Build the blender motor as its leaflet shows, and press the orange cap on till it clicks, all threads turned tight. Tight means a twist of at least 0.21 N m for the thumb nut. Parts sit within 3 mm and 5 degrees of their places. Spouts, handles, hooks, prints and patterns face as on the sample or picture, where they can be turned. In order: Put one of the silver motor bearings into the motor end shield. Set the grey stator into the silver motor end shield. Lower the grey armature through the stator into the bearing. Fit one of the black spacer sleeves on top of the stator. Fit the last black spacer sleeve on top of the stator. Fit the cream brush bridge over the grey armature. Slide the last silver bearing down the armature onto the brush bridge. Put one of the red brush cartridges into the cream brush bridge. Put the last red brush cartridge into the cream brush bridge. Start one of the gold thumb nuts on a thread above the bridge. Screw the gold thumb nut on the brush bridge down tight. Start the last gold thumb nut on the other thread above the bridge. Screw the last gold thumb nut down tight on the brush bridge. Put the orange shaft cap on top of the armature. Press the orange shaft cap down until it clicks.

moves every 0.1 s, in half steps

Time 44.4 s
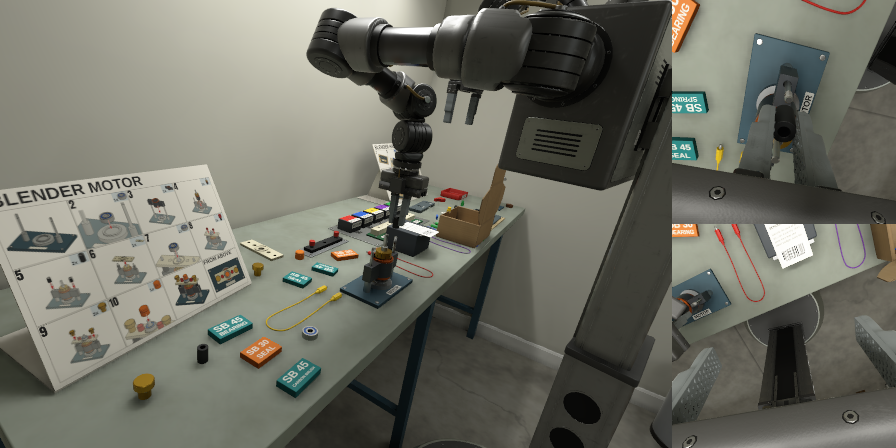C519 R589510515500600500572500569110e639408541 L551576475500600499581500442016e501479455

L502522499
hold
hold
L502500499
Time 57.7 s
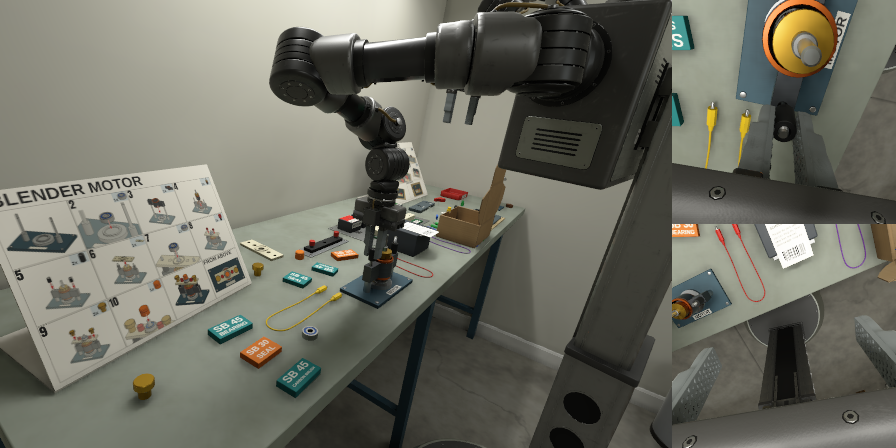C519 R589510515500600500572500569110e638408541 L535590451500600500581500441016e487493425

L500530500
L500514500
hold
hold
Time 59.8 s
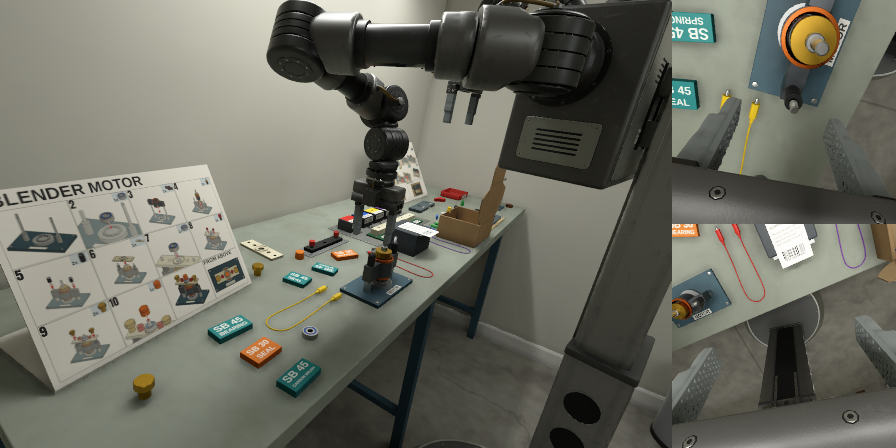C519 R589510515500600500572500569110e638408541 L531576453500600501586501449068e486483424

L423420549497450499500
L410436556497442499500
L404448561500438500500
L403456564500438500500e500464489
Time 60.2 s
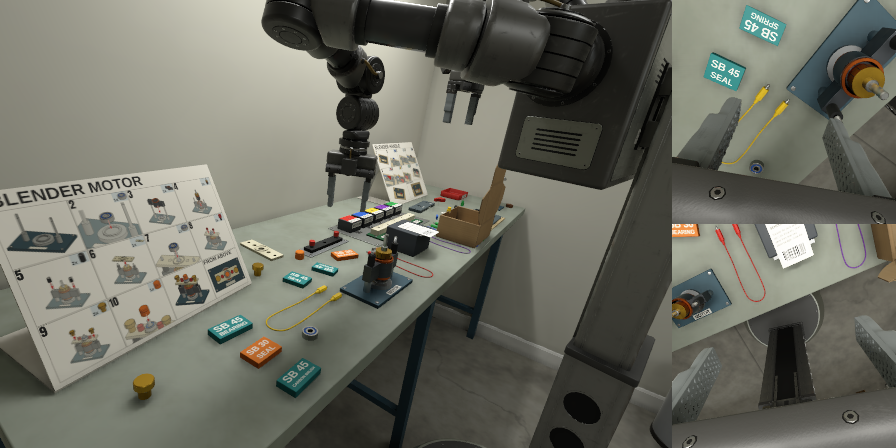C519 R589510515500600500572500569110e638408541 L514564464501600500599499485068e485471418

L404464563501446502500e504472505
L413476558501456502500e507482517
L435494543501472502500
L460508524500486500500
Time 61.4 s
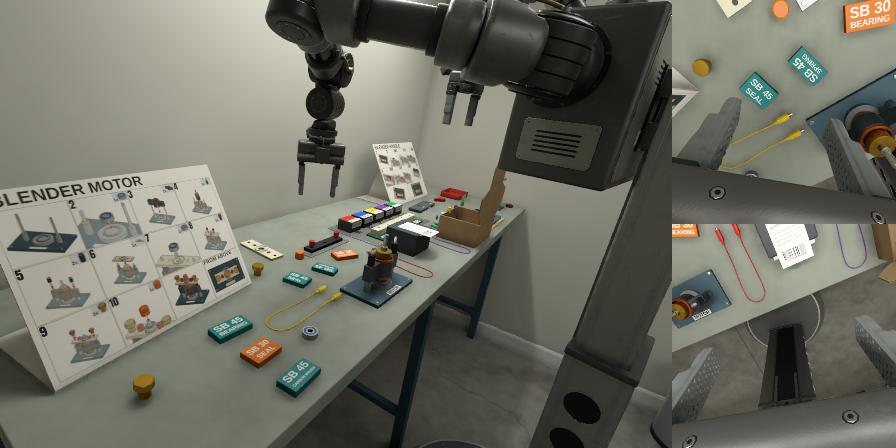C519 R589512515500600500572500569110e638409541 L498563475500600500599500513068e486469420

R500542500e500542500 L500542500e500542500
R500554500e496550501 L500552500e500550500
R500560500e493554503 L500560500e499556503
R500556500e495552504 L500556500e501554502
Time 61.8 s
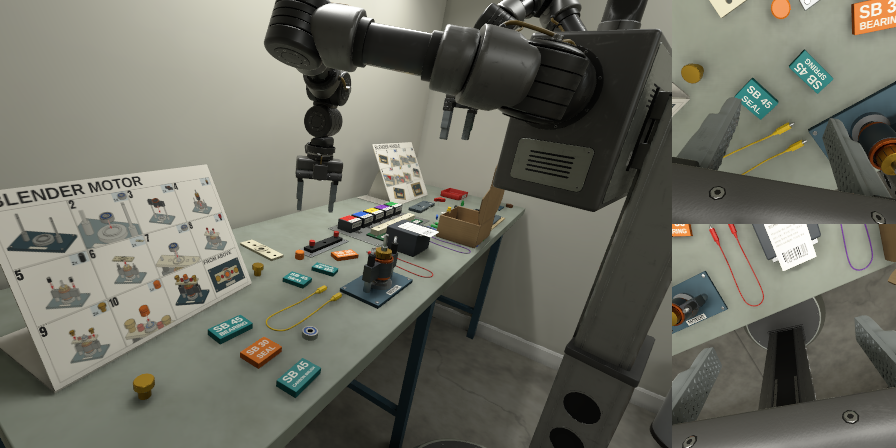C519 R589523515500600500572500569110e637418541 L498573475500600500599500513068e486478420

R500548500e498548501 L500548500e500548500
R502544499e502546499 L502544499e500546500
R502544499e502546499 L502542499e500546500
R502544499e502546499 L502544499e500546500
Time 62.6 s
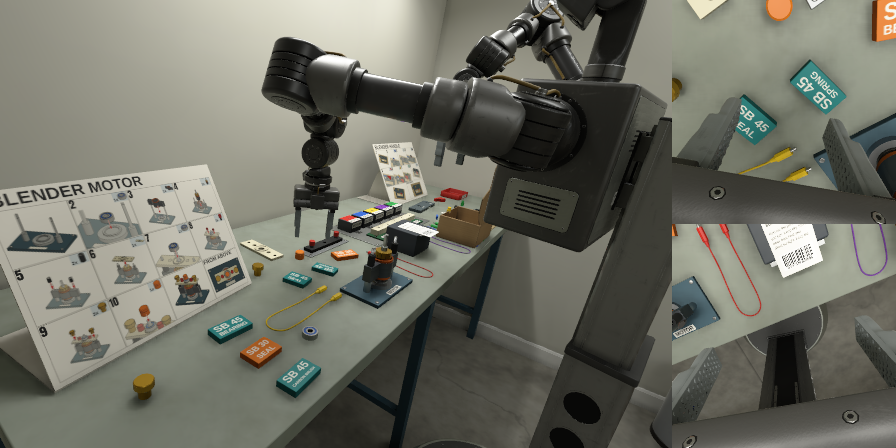C519 R589541515500600500572500569110e637436541 L498591475500600500599500513068e486497420

R502538499e506544498 L500540500e500542500
R500528500e509536496 L500528500e502534499
L500514500
R500504500
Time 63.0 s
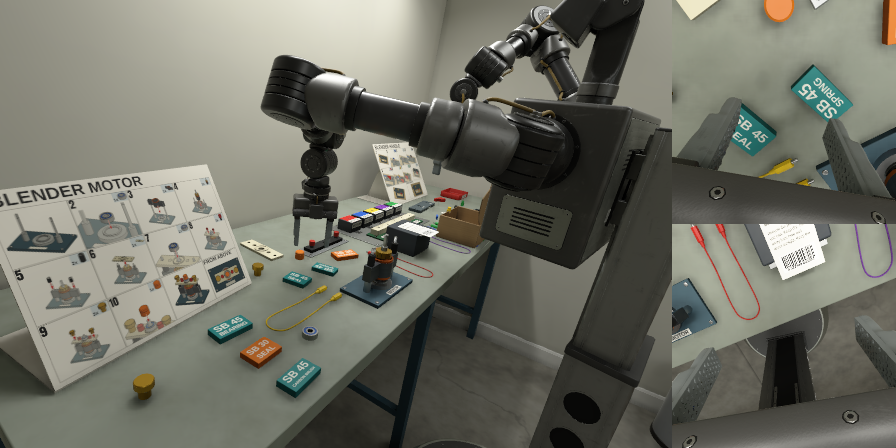C519 R589545515500600500572500569110e639443541 L498596475500600500599500513068e486503420

hold
hold
hold
hold
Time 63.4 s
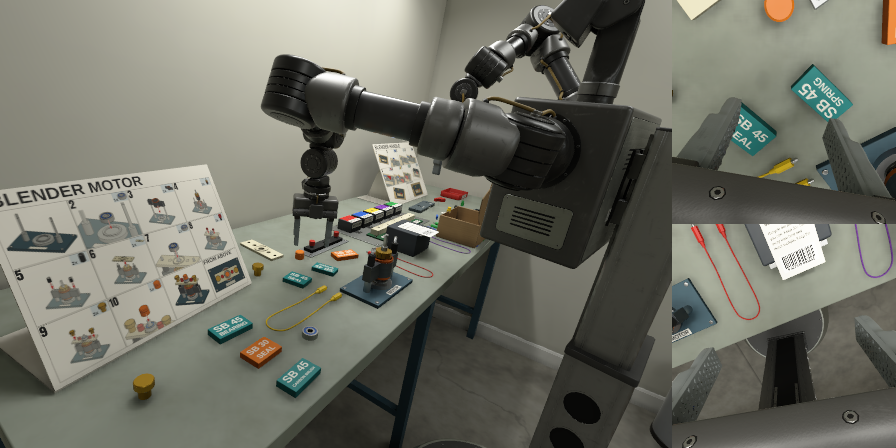C519 R589545515500600500572500569110e638443541 L498596475500600500599500513068e486503420

L491500505500496500500
L480500514500492500500
L455500528500480500500
L435502543498468501500
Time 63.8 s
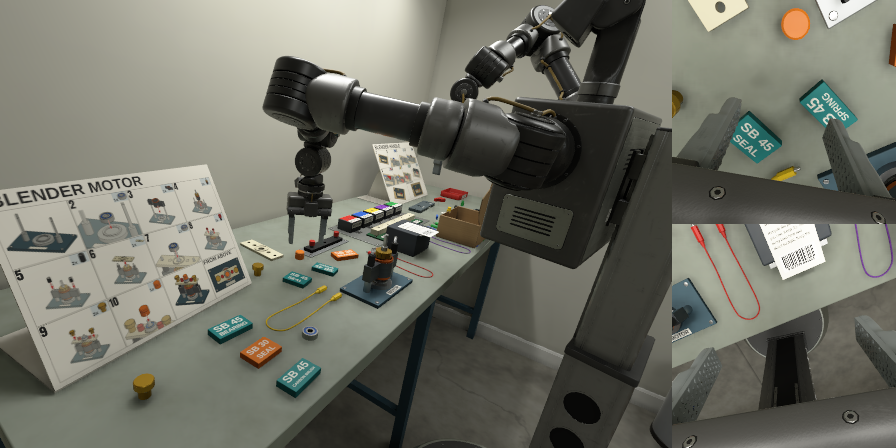C519 R589545515500600500572500569110e638443541 L492596479500600500598500521068e486504422

L418502554498452501500
L409502559500442500500
L404504563500434500500
L406506560501434502500
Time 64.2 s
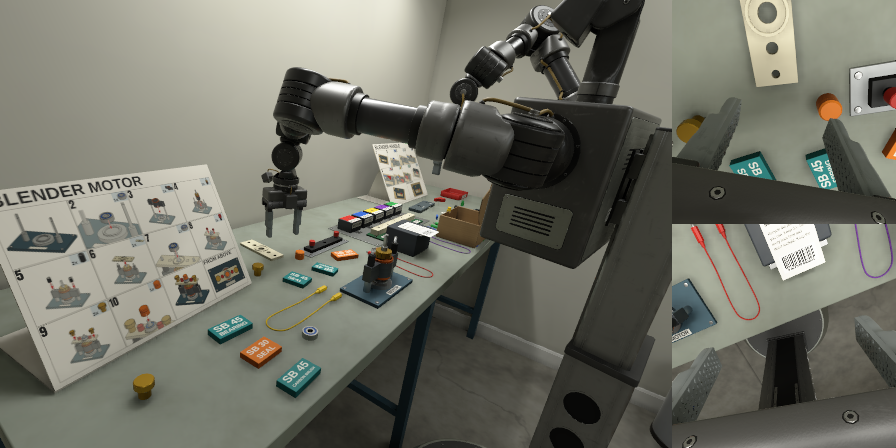C519 R589545515500600500572500569110e638443541 L475596490501600499582499557068e489507433

L412514556501442502500
L425520549501456502500e552534600
Re500500500 L447524536501472502500e551530585
L468520523501484502500e535524557
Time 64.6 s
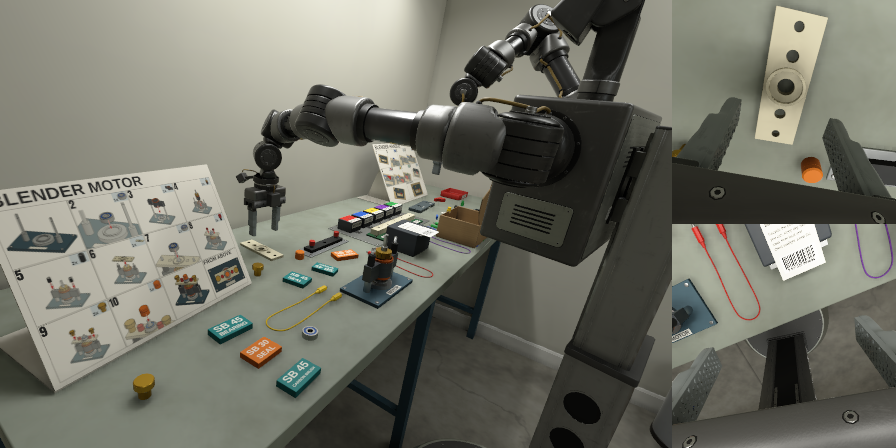C519 R589545515500600500572500569110e638442541 L462600498501600500564500577068e498513451

L487514510e518516523
L494504502
hold
hold
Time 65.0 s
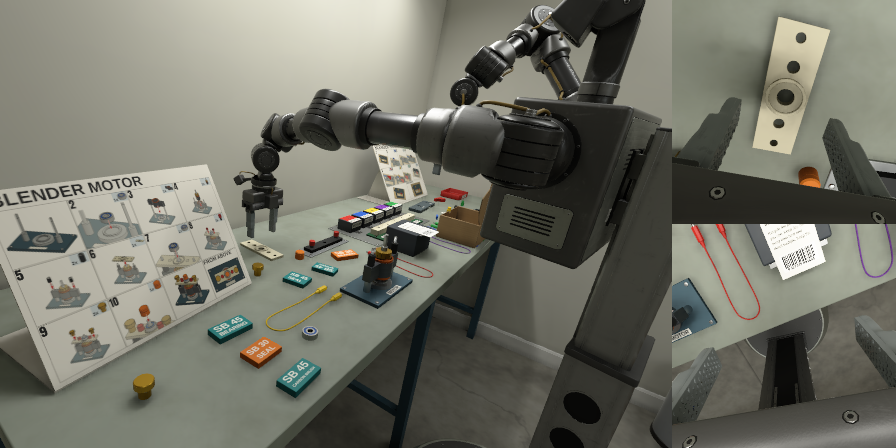C519 R589545515500600500572500569110e638443541 L461601499501600500563500578068e500515454

hold
L503514501
L503530501
L503550501
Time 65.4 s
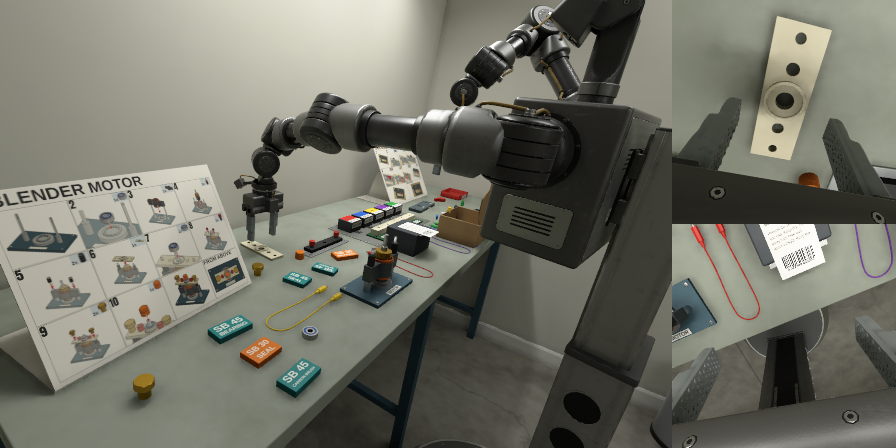C519 R589545515500600500572500569110e638443541 L461604499501600500563500578068e501517454

L501558502
L500554500
L500538500
L500518500501500502500
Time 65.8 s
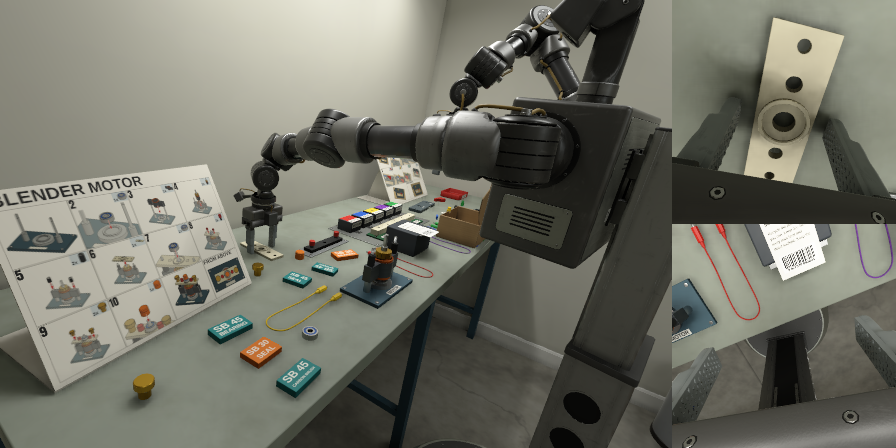C519 R589545515500600500572500569110e638443541 L461614499501600500563500578068e503525457

hold
L500500500
hold
hold
L500500500500500500460
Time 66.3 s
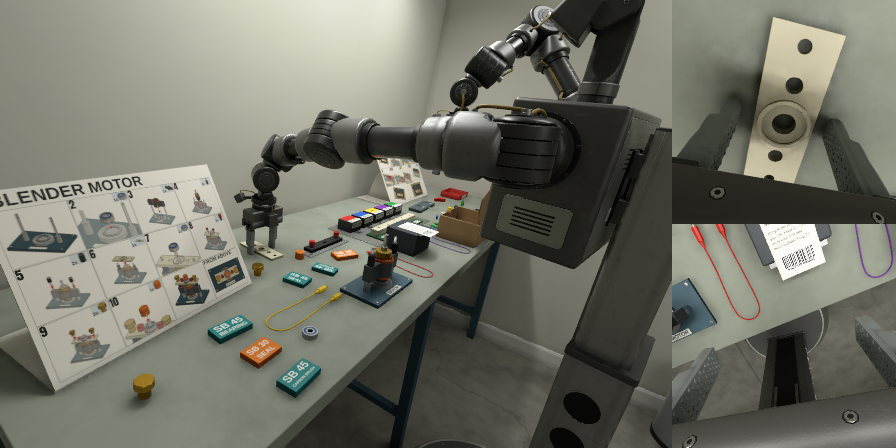C519 R589545515500600500572500569110e638443541 L461614499500600500563500578068e503525457

L500500500500500500460
L501500497500500500460
L502500499500500500460
L500500500500500500460
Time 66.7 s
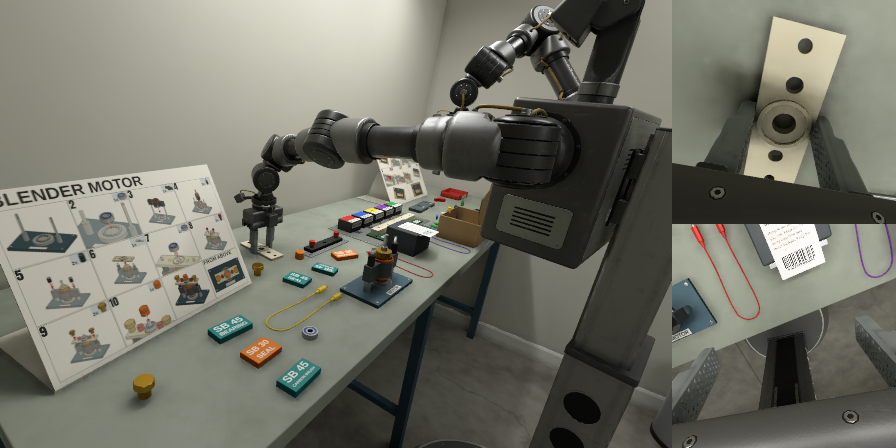C519 R589545515500600500572500569110e638443541 L461615499500600500563500578046e503525456

L500500500500500500490
L500500500500500500490
L500498500500500500490
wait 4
L500488500
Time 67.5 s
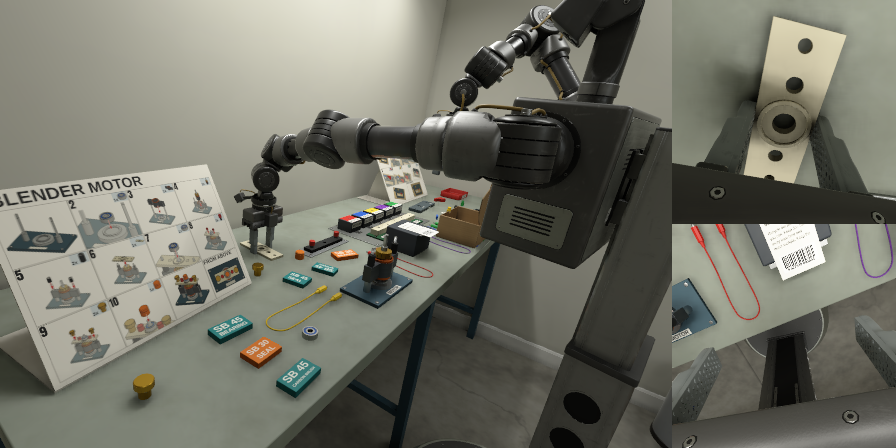C519 R589545515500600500572500569110e638443541 L461614499500600500563500578046e503525457

L504476499
L523462489499508498500
L548456479499518498500
L571450468500532500500e441430409
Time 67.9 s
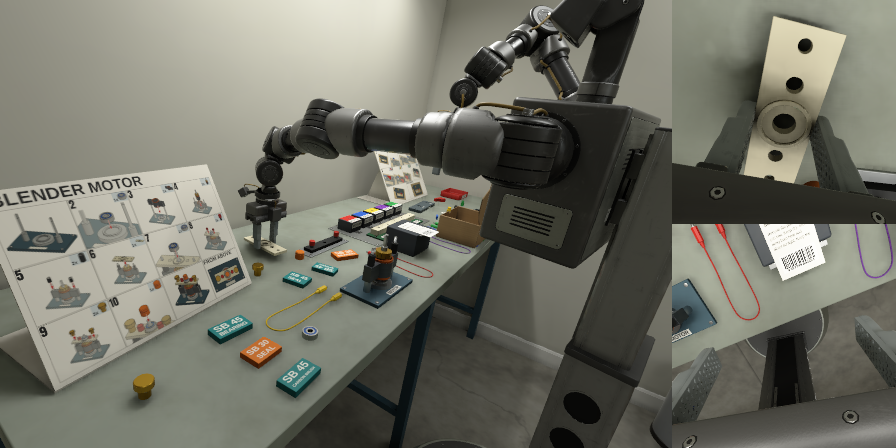C519 R589545515500600500572500569110e638443541 L465609497500600500567500575046e497518450

L590452461500544500500
L600458454500554500500
L603466456499560498500
L605476455499560498500
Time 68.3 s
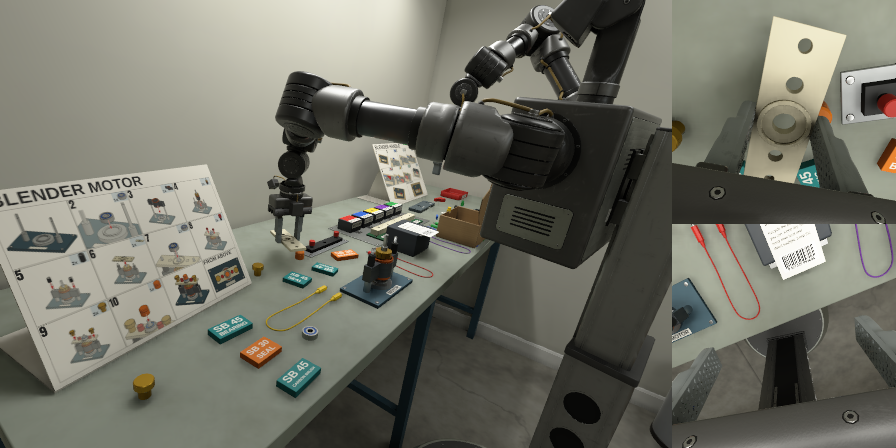C519 R589545515500600500572500569110e638443541 L483600490499600500587501549046e490508434

L600488454499554498500
L589512459499546498500e495494481
L567534469499534498500
L542542481497522499500
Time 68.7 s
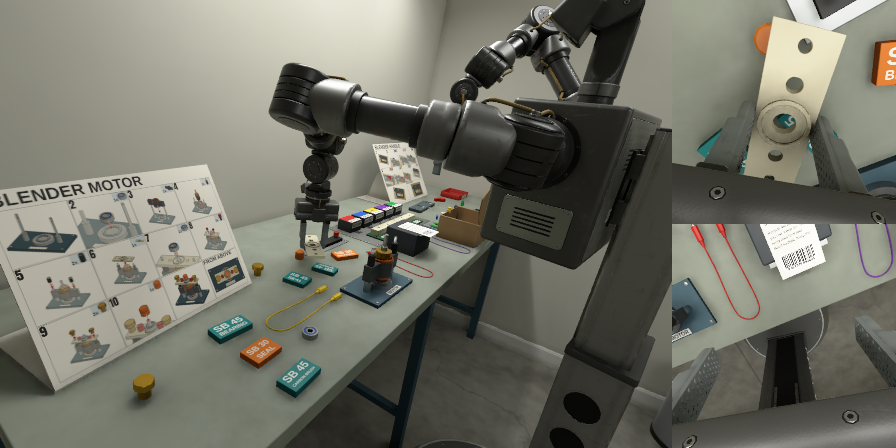C519 R589545515500600500572500569110e638443541 L500601482499600500598501519046e488506429

L520536492499512498500
L506520498499506498500
hold
L500500500
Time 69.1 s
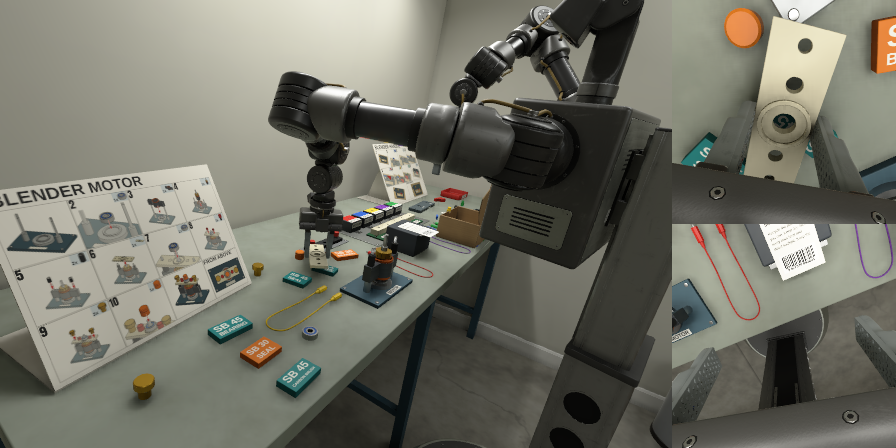C519 R589545515500600500572500569110e639443541 L502606481500600500599500513046e488509429

hold
hold
R500496500 L500496500
R500486500e498486501 L500486500e500486500
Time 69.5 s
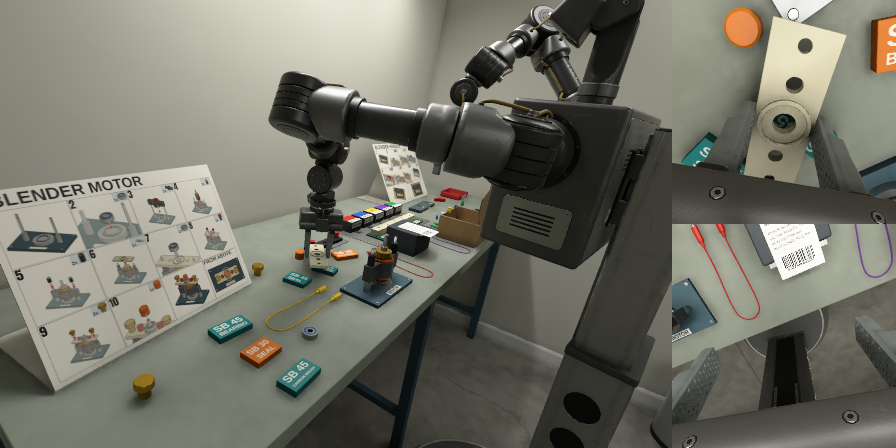C519 R589545515500600500572500569110e639443541 L502606481500600500599500513046e488509429

R502472499e498470501 L500470500e500472500
R502456499e500456500 L502454499e500456500
R502446499e506450498 L502444499e500450500
R500444500e506450498 L502444499e499448498
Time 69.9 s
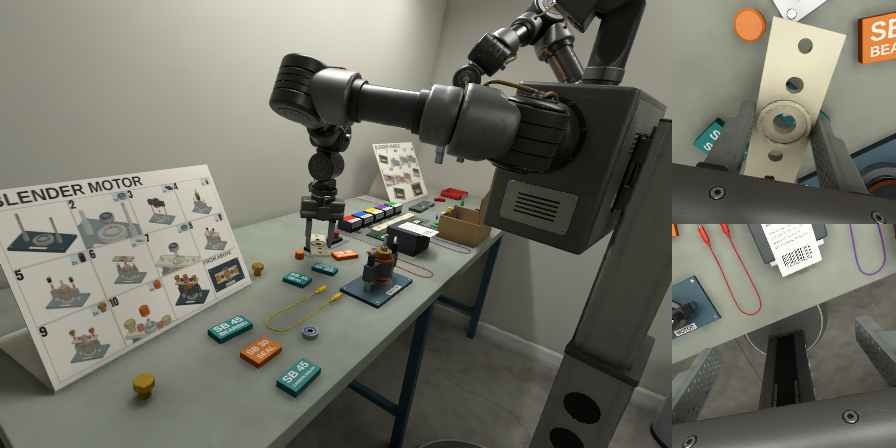C519 R589536515500600500572500569110e639436541 L502597481500600500599500513046e488502429

R500448500e502452499 L500448500e500450500
R500454500e498454501 L499456498e500454500
R500454500e500454500 L500454500e500452500
R500454500e500454500 L500454500e500454500
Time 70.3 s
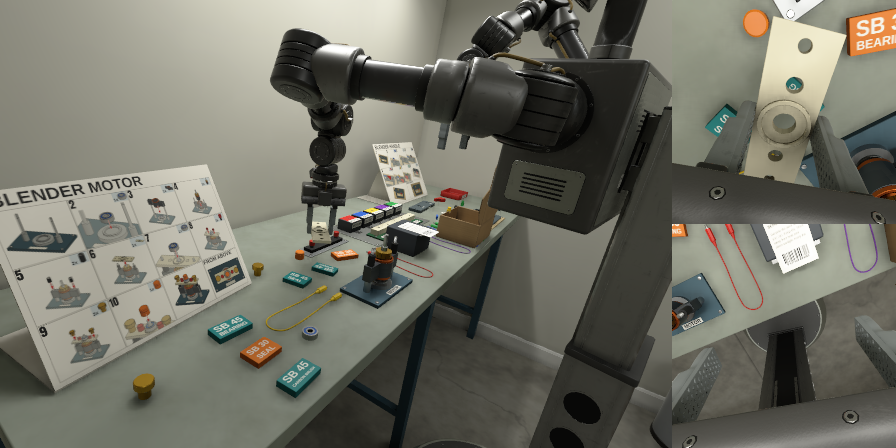C519 R589527515500600500572500569110e639426540 L502588481500600500599500513046e488492429

R502456499e500456500 L500454500e500456500
R502456499e500456500 L500456500e500456500
R502456499e500456500 L500456500e500456500
R500456500e500456500 L500456500e500456500
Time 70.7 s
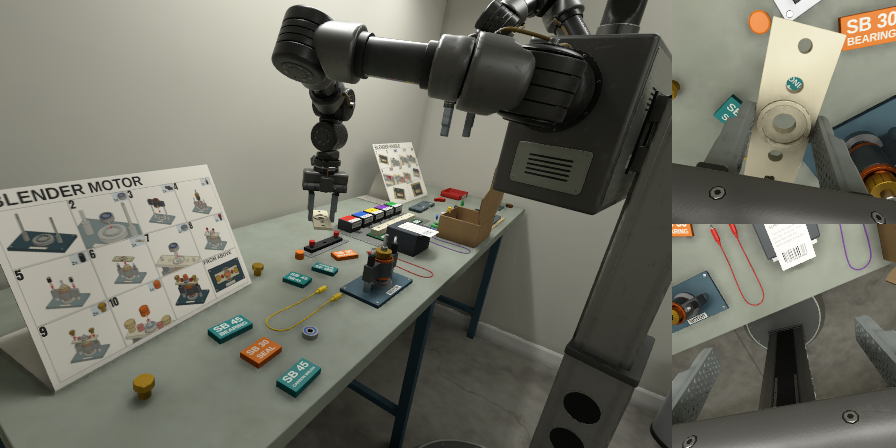C519 R589518515500600500572500569110e640418540 L502579481500600500599500513046e488484429

R500462500e496458501 L500460500e501460502
R500474500e491466504 L502474499e501470502
hold
hold
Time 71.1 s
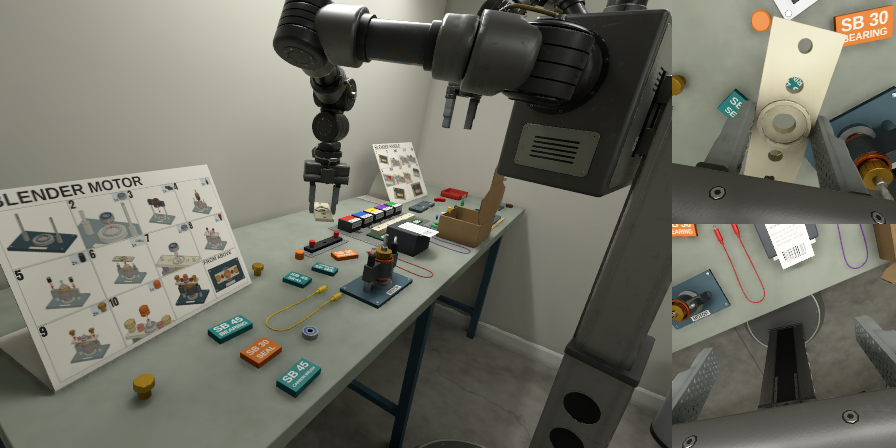C519 R589514515500600500572500569110e638411541 L502575481500600500599500513046e488478429

hold
hold
hold
L513496495500504500500
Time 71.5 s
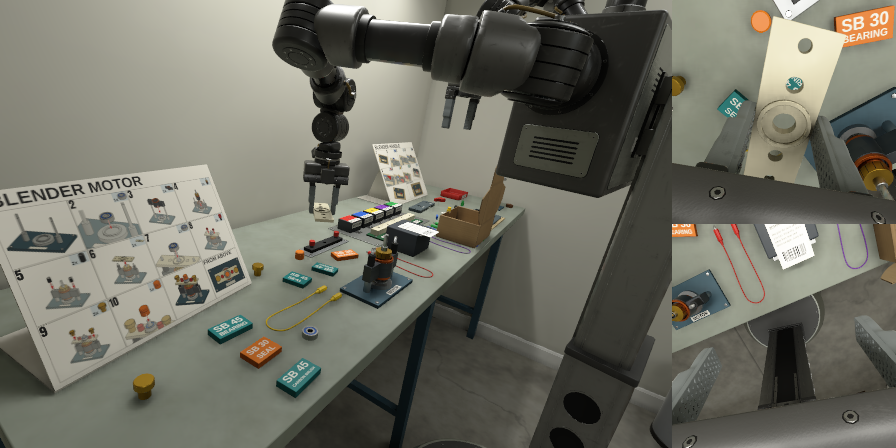C519 R589514515500600500572500569110e638411541 L502575481500600500599500513046e488478429

L527494487501508502500
L555490476501522502500
L579488465500536500500
L598486455499554498500
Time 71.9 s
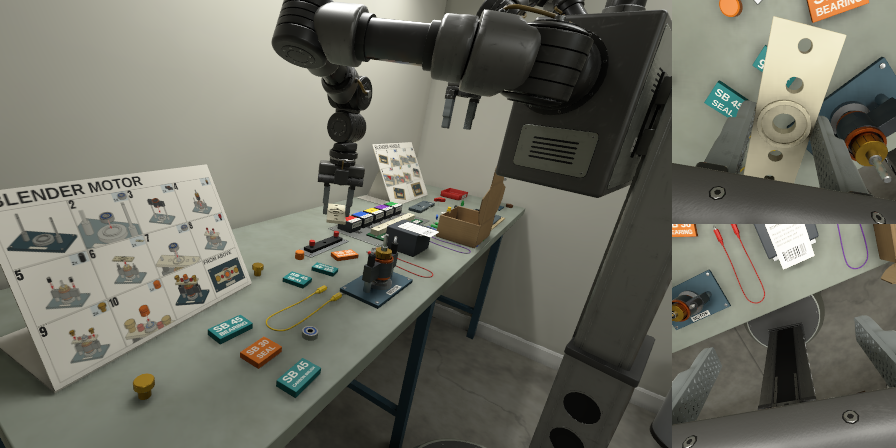C519 R589514515500600500572500569110e638411541 L514573476500600500600500496046e488477429

L606486452499566498500e511486522
L611486450500570500500e513484534
L612490452500568500500e519490548
L599500457499554498500
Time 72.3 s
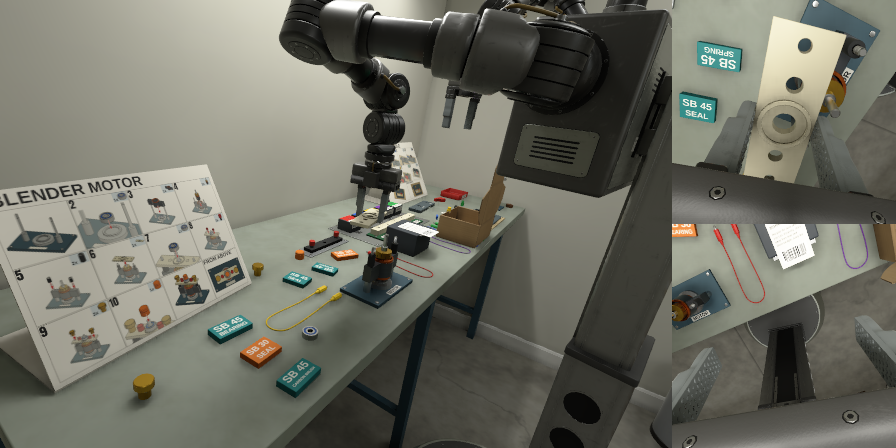C519 R589514515500600500572500569110e638411541 L532571468499600501591501458046e490475434

L582510464497540499500
L550520479497520499500
L522526489500508500500
L504520499
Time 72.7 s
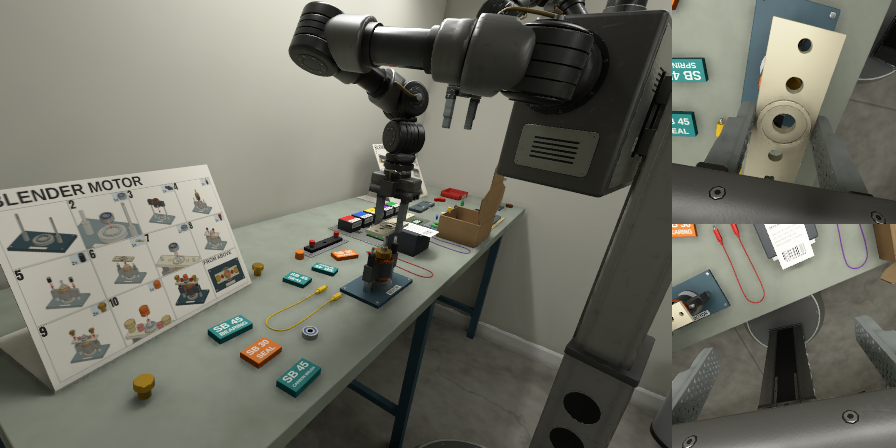C519 R589514515500600500572500569110e638411541 L543575463500600500581500442046e493479442

hold
hold
hold
hold
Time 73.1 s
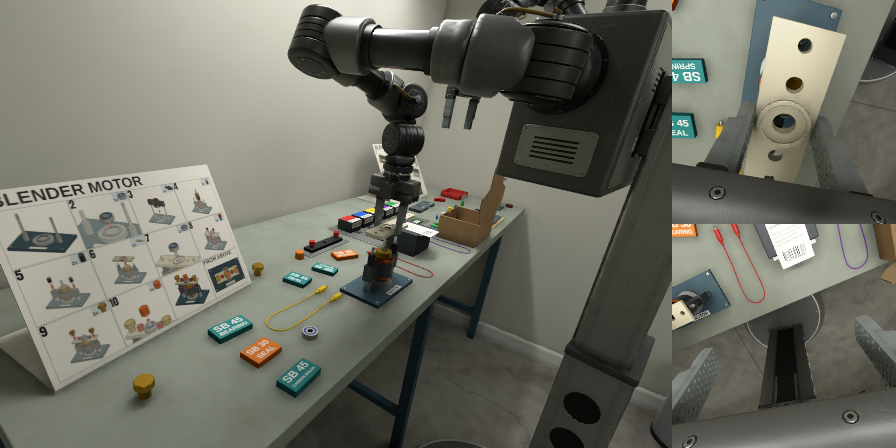C519 R589514515500600500572500569110e638411541 L543576463500600500581500442046e493480442

hold
R500500500 L499508498500502500500
L499518498
L499530498
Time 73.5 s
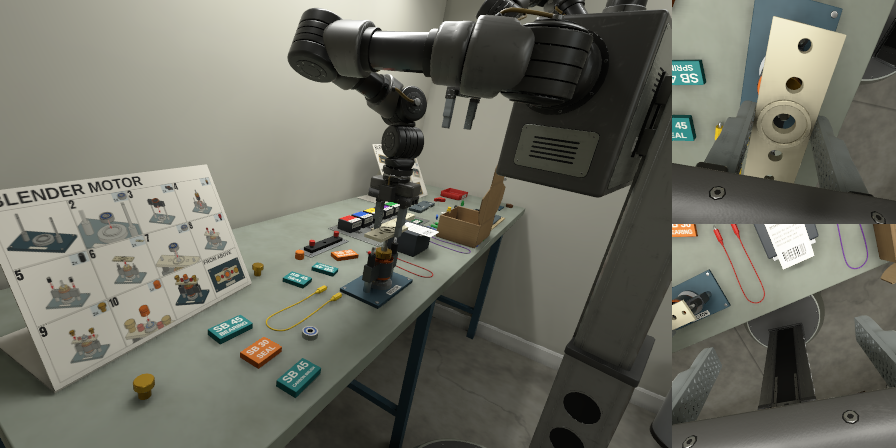C519 R589514515500600500572500569110e638411541 L543578463500600500581500441046e493482442

L500534500
L500530500
L500520500
L500512500
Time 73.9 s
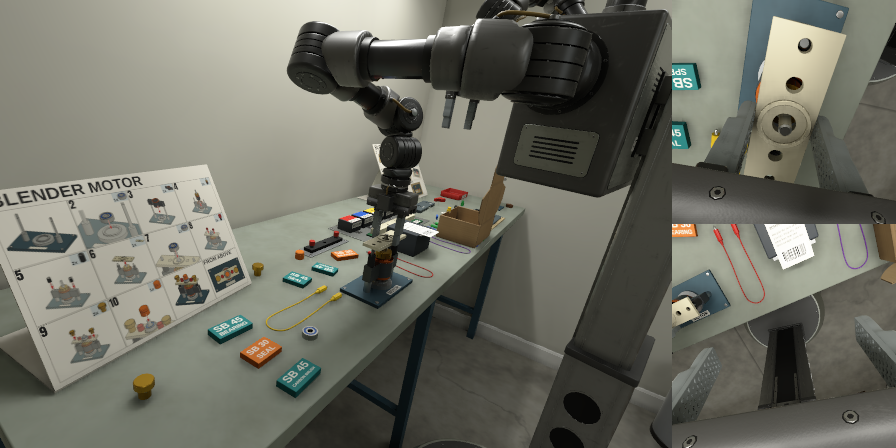C519 R589514515500600500572500569110e638411541 L543583463500600500581500441046e493487442

L500508500
L500504500
hold
hold
L502508499
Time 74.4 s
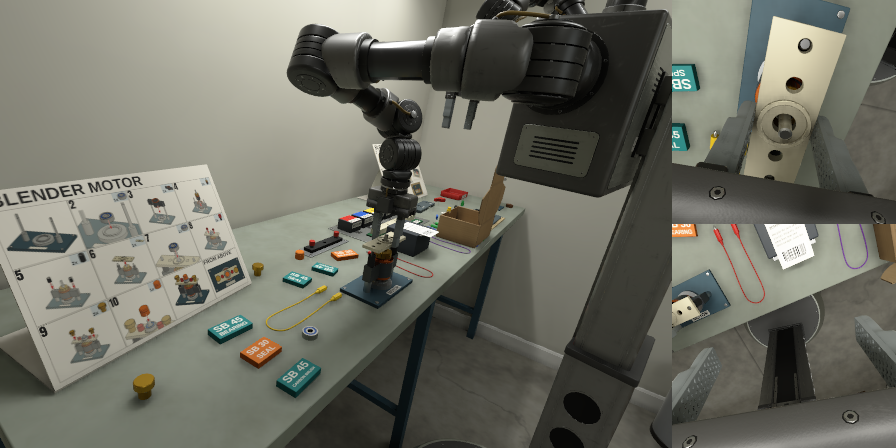C519 R589514515500600500572500569110e638411541 L543584463500600500581500441046e493488442

L502514499
L500520500
L500516500
L500510500
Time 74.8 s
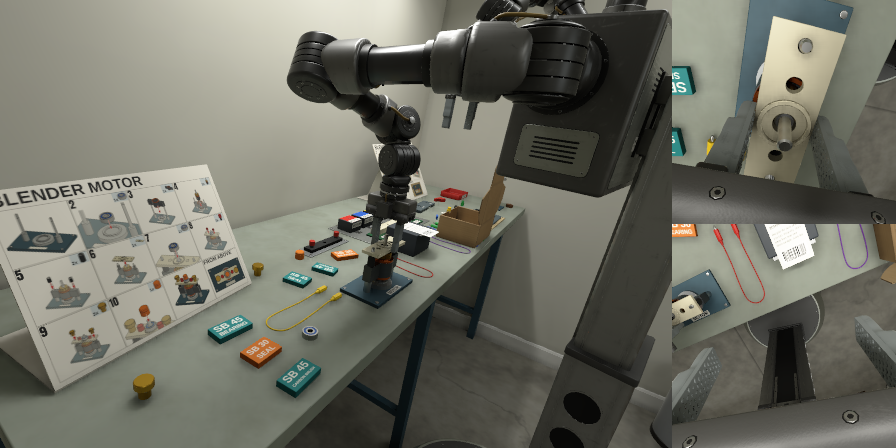C519 R589514515500600500572500569110e638411541 L543588463500600500581500441046e493491441

hold
hold
L500502500500500500513
hold
hold
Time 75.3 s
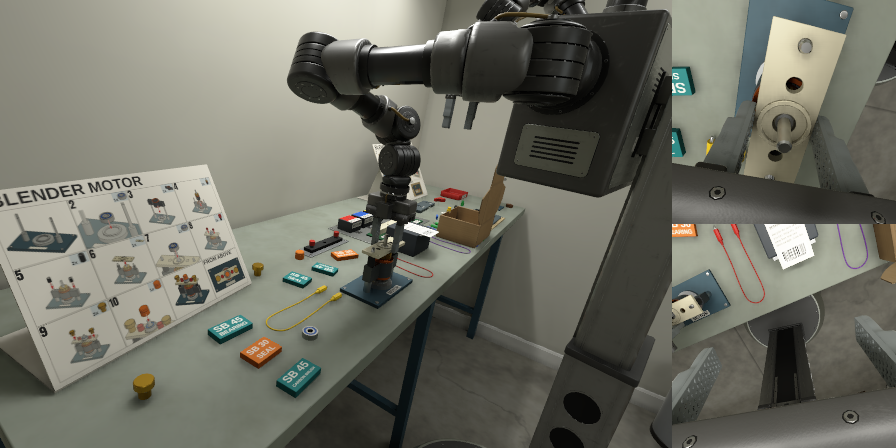C519 R589514515500600500572500569110e638411541 L543588463500600500581500441053e493491441

hold
hold
hold
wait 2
L500484500
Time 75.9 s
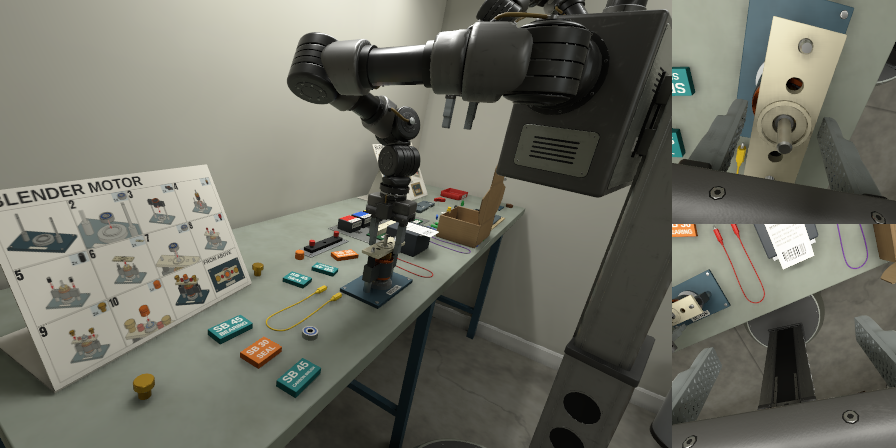C519 R589514515500600500572500569110e638411541 L543588463500600500581500441059e493492441

L499468496
L491448488e492446490
L483438472
L464448445
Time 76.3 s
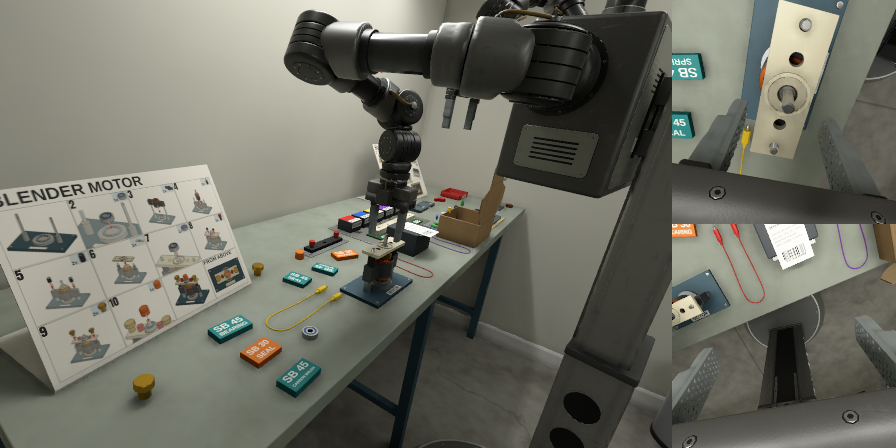C519 R589514515500600500572500569110e639412541 L541578459500600500581500441059e492483439

L448472422
L434500403
L431520400
L430534398
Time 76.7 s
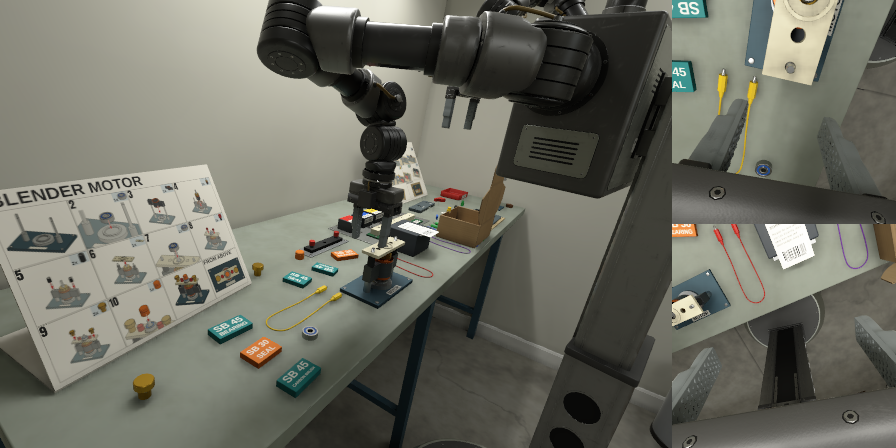C519 R589514515500600500572500569110e639412541 L528578441500600500581500441059e484482415

L434540403e489526339
L437544404
L438546406
L438550406
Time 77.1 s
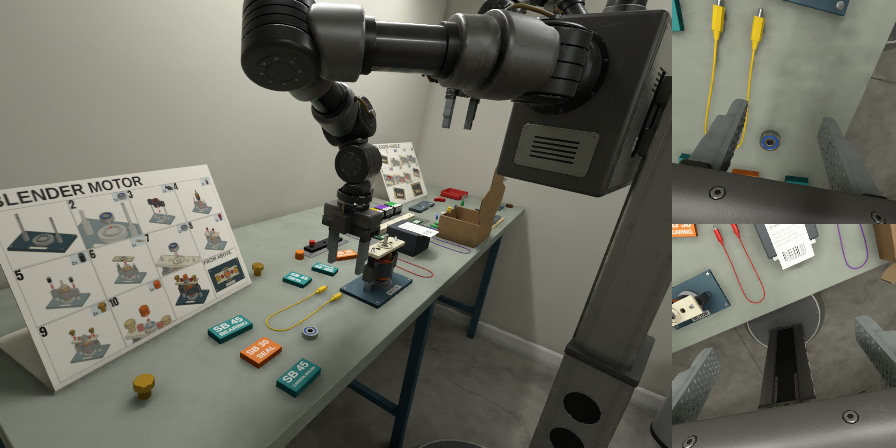C519 R589514515500600500572500569110e638411541 L516587423500600500581500441059e484487383

L438552406e539528358
L440554412
L446554422
L462546446
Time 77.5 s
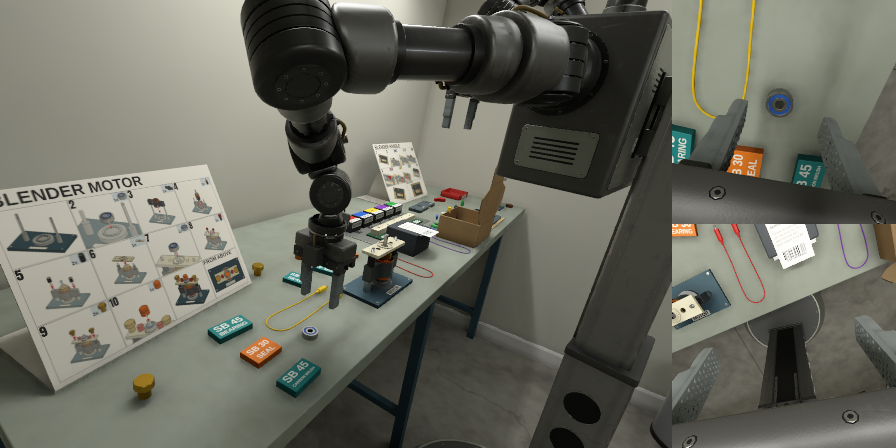C519 R589514515500600500572500569110e639412541 L505597407500600500581500441059e491492360

L479534469
L492518490
L499506498
hold
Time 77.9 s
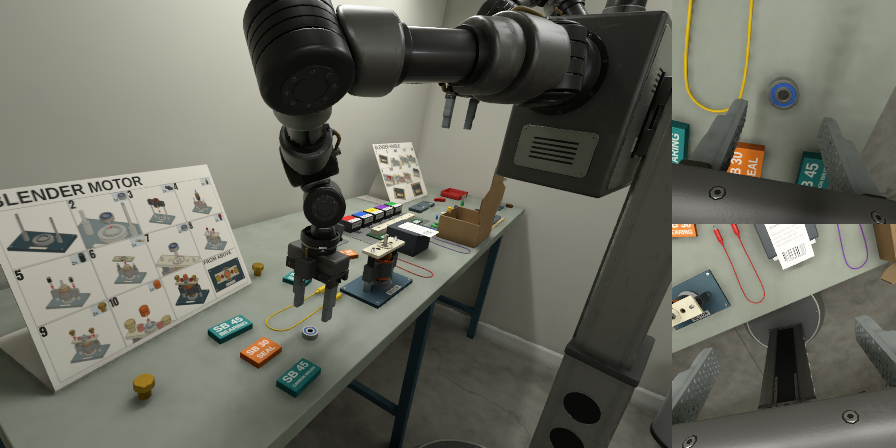C519 R589514515500600500572500569110e638411541 L503601404500600500581500441059e493493357

hold
hold
L501512502500500500494
L499528503
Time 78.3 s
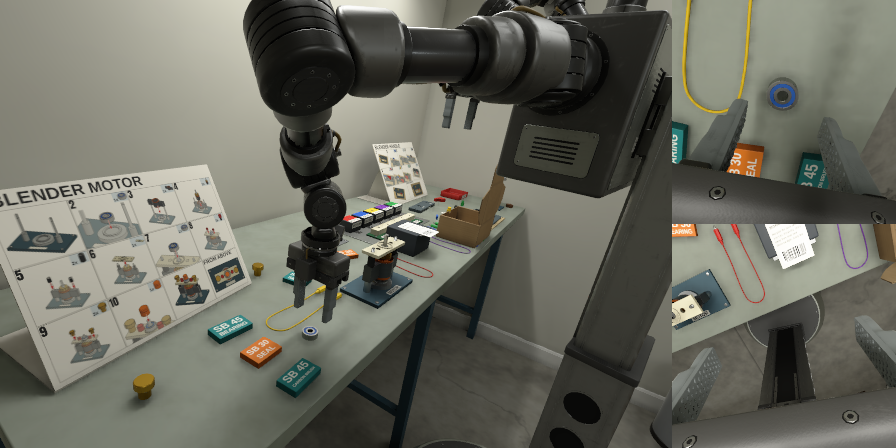C519 R589514515500600500572500569110e638412541 L503602404500600500581500441055e493493357

L499546503
L499554503
L501550502
L500536500
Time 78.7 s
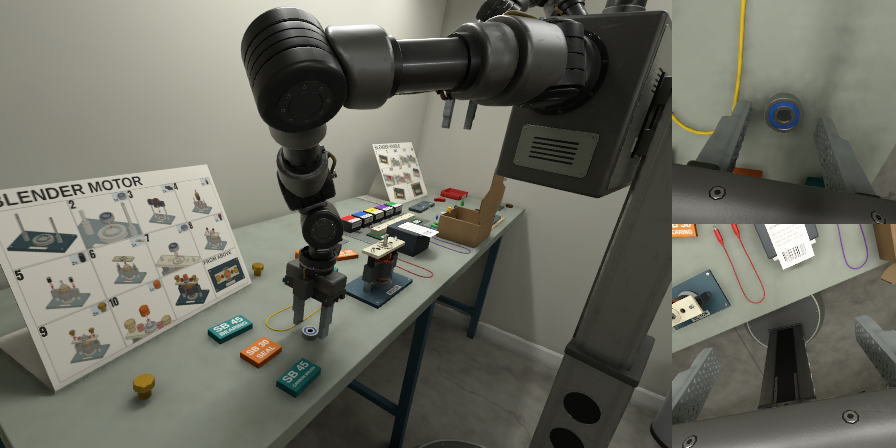C519 R589514515500600500572500569110e638412541 L503611405500600500581500441053e491498361

L500518500
hold
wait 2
L500498500500500500460
L500498500500500500460
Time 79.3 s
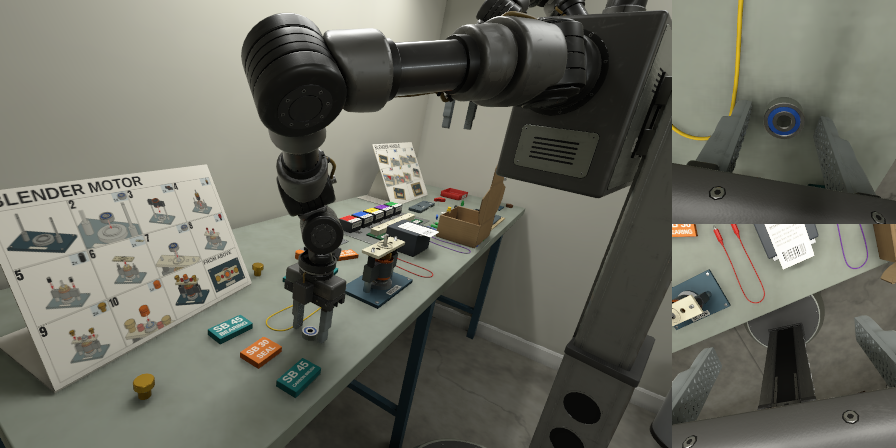C519 R589514515500600500572500569110e638412541 L503613405500600500581500441053e491499362

L502500499500500500460
L502500499500500500460
L500500500500500500468
L500500500
hold
